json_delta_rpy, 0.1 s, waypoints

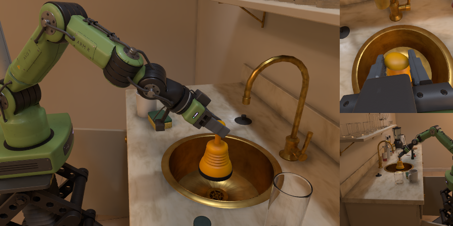R 585 -234 127, 77 5 -63, 7 -100 0, 44. Camera 362 -807 468, 14 88 -45, 99 -16 -1

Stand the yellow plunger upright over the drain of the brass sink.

{"arm": {"position": {"x": 10.0, "y": -0.3, "z": -68.4}, "rotation": {"roll": -0.1, "pitch": 0.1, "yaw": 0.5}, "grip": 0.37}}
